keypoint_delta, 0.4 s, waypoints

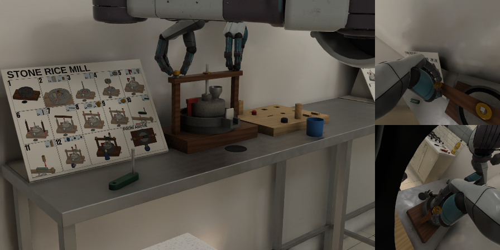R 161 181 1547, 0 100 -1, -36 -1 -93, 22, tips 21 36 153, 34 78 155, 9 79 154. L -32 177 1389, -1 100 -1, 100 1 0, 20, tips 21 -38 153, 34 -79 154, 9 -78 154. Base. Camera 419, 0 25 97, 100 0 0

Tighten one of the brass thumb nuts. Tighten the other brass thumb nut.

R501500500493501483504501514t501512497i499495498m499493498 L499500499485499502515500502t502484495i499509498m500508497 B500500500
